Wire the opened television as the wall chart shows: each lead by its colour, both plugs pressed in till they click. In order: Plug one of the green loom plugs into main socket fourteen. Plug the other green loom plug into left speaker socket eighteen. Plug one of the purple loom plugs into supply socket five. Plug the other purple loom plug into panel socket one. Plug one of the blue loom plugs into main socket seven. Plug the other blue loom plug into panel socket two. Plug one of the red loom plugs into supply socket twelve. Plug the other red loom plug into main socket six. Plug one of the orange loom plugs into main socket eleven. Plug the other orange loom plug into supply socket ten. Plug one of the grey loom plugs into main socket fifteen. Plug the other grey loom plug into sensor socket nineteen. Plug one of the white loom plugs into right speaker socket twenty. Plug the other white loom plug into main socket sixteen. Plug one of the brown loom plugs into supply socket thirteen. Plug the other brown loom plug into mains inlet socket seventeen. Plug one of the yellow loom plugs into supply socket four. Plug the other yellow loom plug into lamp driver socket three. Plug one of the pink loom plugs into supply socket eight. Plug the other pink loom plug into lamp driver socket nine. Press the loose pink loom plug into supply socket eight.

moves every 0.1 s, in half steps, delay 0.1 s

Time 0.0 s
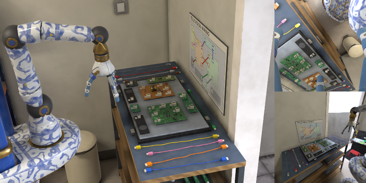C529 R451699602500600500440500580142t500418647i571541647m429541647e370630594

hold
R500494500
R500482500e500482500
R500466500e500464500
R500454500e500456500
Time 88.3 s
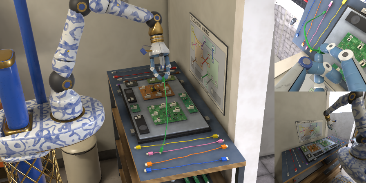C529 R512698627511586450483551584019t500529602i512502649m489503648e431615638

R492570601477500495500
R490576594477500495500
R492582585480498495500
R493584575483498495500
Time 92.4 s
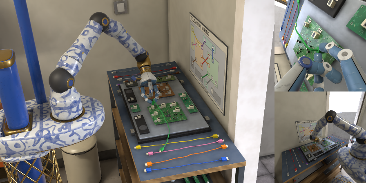C529 R499750662516564425487577563018t500529602i512499648m490500647e443650681

R500502494529500504500
R501500493536498506500
R501500493541500508500
R501502493547500511500
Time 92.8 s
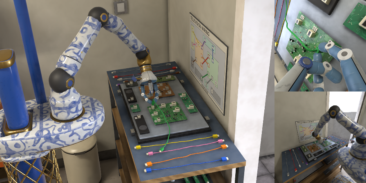C529 R499750662513582445484557581018t500528602i512497647m490499647e444638669

R502502491547500511500
R501502490549500509500
R500504492546500509500
R500506492546500509500
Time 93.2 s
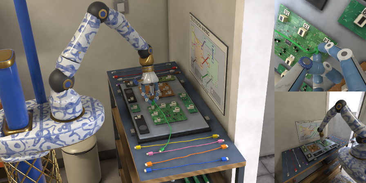C529 R499749662508596472481529594018t500529602i512497647m490499647e446630656

R501506493543500509500
R502506491539500508500
R503500494529500504500t500500501
R501498496517500502500
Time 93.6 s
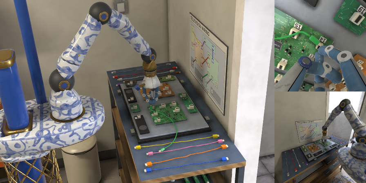C529 R500750661502600502481499598011t500529602i506501646m495501646e450626637

R500500500504498501500
R500500503493500499500t500499498
hold
hold
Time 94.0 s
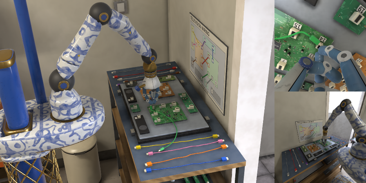C529 R500750661502600501481500598011t500528601i506501646m495501646e450626638

hold
hold
Rt500500501
Rt500501501
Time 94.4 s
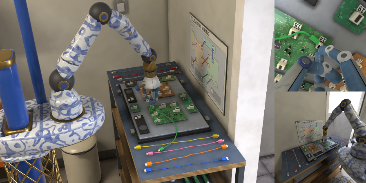C529 R500750661502600501481500598010t500528600i506501646m495501646e450626638

Rt500501502
hold
hold
Rt500500499
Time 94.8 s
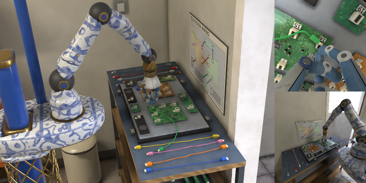C529 R500750661502600501481500598011t500529602i506501646m495501646e450626638

Rt500499498
hold
R500496500
R500490500
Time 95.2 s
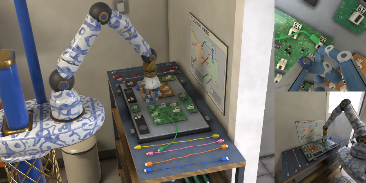C529 R500750661502600501481500598011t500528601i506501646m495501646e450626638

R498484496506502500500t500500501
R498480490517504499500
R498480482530508503500t500501502
R495482476543512504500
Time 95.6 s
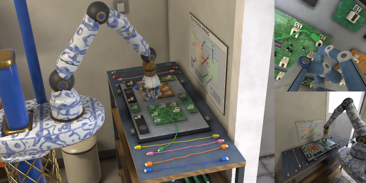C529 R499746659502599512484488598011t500528602i506501646m495501646e449623630

R496486472553514505500
R494490468560516506500t500500498
R496492469558514507500t500499498
R497492473551512506500
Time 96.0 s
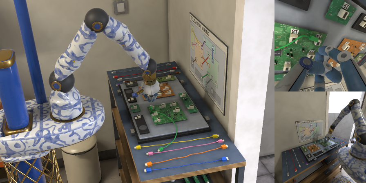C529 R498743654501587550496450587011t500528601i506501646m495501646e450625603

R498494482538510505500
R498498487527506503500e505526445
R498500493517502502500t500500501
hold
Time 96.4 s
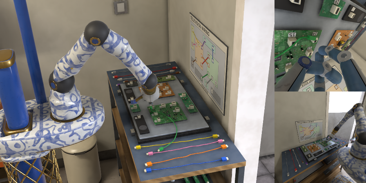C529 R498742652502575566501434575010t500528601i506501646m495501646e450630591

Rt500501502
hold
Ri495501498m504501498
Rt500500498i507507500m493506500
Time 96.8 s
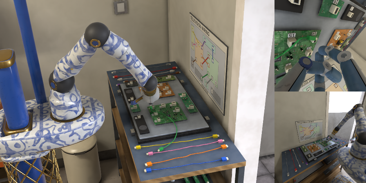C529 R498742652502574567501433574011t500528603i506501646m495501646e451631590

hold
Ri507506500m493506500
Ri509506500m491506500
Ri510506500m490506501
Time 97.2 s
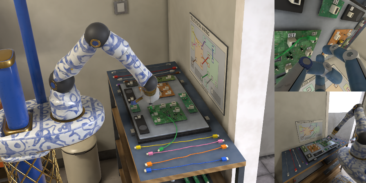C529 R498742652502574567501433574022t500528601i513507646m488507646e451631590

Rt500500501
hold
Rt500500502i502501501
hold
hold
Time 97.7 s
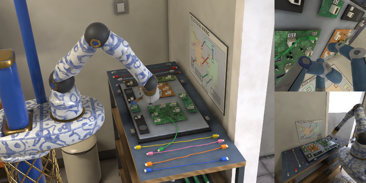C529 R498742652502574567501433574036t500529602i522513647m479512647e451631590

R500504500501500496500
R500512500504500490500
R497522500508500483500
R497530500512498475500
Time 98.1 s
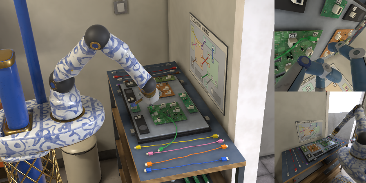C529 R498744652506572569498431572036t500529603i522513647m479512647e451633587

R499534499513498474500
R497536500513498474500
R497532500509500481500e488584416
R499526499505500488500e489570438
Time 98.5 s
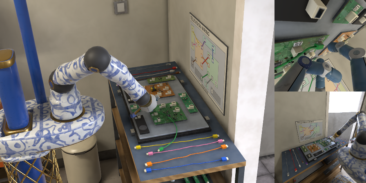C529 R498752652518563576482426565036t500528603i521513647m479512647e450651565

R499520501
R500514500
hold
hold
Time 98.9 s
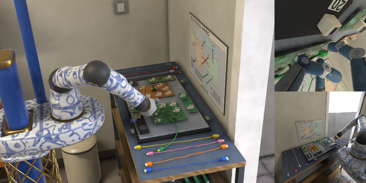C529 R498755652519562576480426565036t500528603i521513647m479512647e450657561

hold
Ri492495501m508495501
hold
Ri491495501m509495501
Ri489493498m511494498
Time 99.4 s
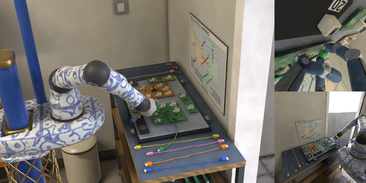C529 R498755652519562576480426565026t500529603i515509648m486508648e450657561

Ri491495497
Ri491495496m509495497
Ri487494494m513494494
hold
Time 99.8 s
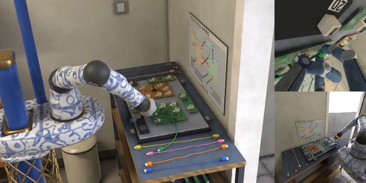C529 R498755652519562576480426565018t500528603i511504647m489503648e450657561

Ri488497495m512498495
Rt500500498
hold
hold
R500490500
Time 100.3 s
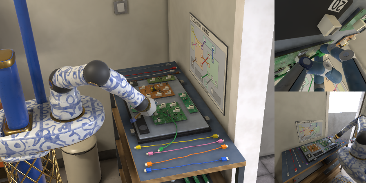C529 R498755652519562576480426565018t500528601i511502647m489502648e450657561

R500480500
R499478501
R499480501
R500486500
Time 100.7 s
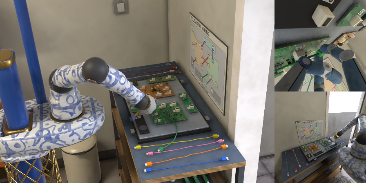C529 R498751652519562576481426565018t500528601i511503647m489502648e448654562

hold
hold
hold
hold
R500498500497502506500
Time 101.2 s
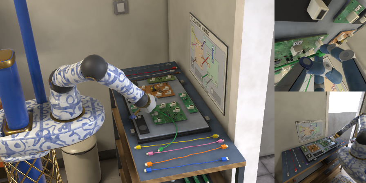C529 R498750652519562576480426565018t500528601i511503647m489502648e448652562

R503494500495506512500
R503490503491510522500
R504484501486512533500
R506480503481516542500
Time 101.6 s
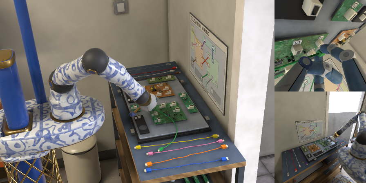C529 R498749652517566573490427568018t500528601i511503647m489502648e449646569

R509476505478520545500
R509474505475524545500
R509476502472524545500
R509482502471524544500
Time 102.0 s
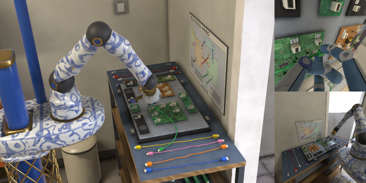C529 R499745652502580560523441577017t500528601i511503647m489502648e452630595

R509488502468526544500
R507492504468528541500
R507496504466528540500
R507500504465526538500
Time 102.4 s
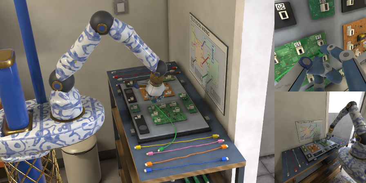C529 R500742653483590541557475578018t500528601i511503647m489502648e456628616

R509502502465526536500
R506502503462528533500
R506502503460528531500
R507502504460526529500
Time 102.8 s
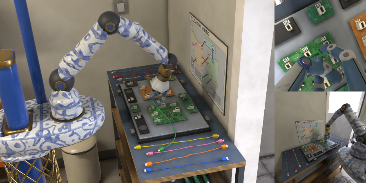C529 R501742652467591523572509568018t500528601i511503647m489502648e461632625

R507502504459526527500
R507502504457526526500
R509502502456526525500
R509504502458522522500
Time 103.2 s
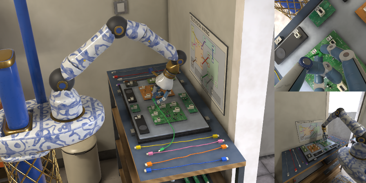C529 R503742653448586502579547540018t500528601i511503647m489502648e470645638

R507504504465518517500
R506504503474514511500
R504502501482508508500
hold
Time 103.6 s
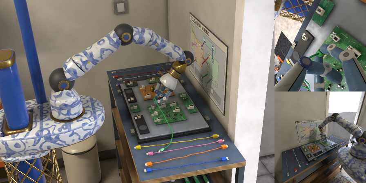C529 R504743653439579490576562519018t500528601i511503647m489502648e473653643

hold
hold
hold
hold
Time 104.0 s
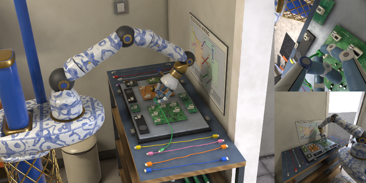C529 R504743653437577488575564516017t500528601i511503647m489502648e474655644

hold
hold
hold
hold
